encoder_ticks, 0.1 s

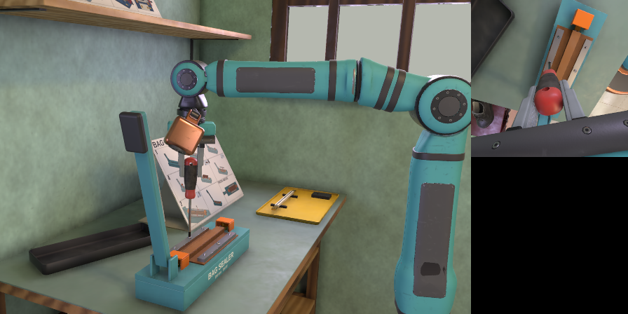R joints -28 -5 96 0 88 -109, 545 256 1044, 1 0 -100, -68 -73 -1, 31. Camera -184 1004 1305, 61 -77 -21, -78 -63 3
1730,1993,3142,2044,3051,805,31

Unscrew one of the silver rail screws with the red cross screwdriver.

1732,1996,3141,2048,3053,416,22
